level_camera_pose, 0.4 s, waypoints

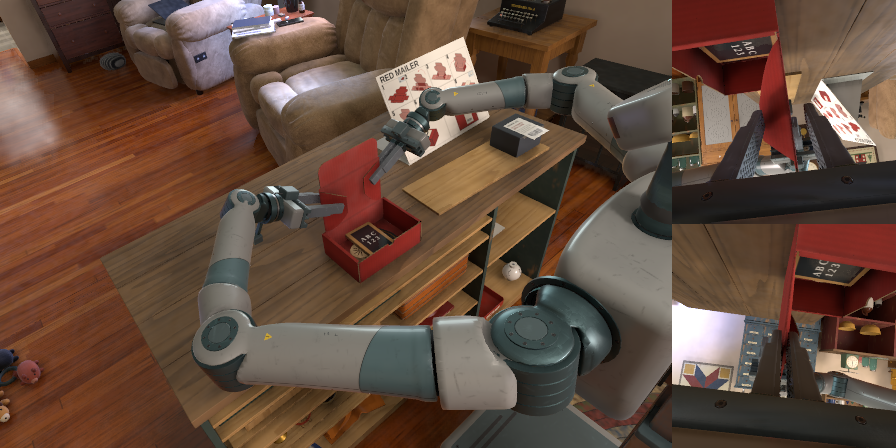R 23 697 954, -69 45 -57, 63 -1 -77, 7. L -85 700 865, 69 45 56, -63 0 78, 50. Base. Camera 863, -7 66 74, 99 10 0
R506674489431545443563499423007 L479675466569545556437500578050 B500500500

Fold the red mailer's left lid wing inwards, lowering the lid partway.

R506674489431545444563500422000 L480674468569545556437499578020
